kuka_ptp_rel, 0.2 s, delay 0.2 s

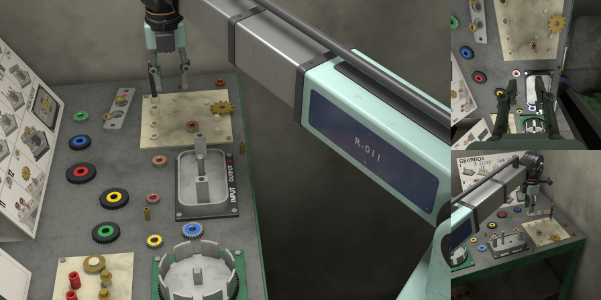R joints 19 94 139 127 0 -94 34, 735 -237 166, 0 0 -100, -80 -61 0, 35. Torso joints 715. Base. Camera -43 654 934, 47 -63 -62, -83 -56 -5

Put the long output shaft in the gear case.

PTP_REL {A1 0.85, A2 -0.50, A3 23.3, A4 23.4, A5 0.05, A6 0.38, A7 -0.87}
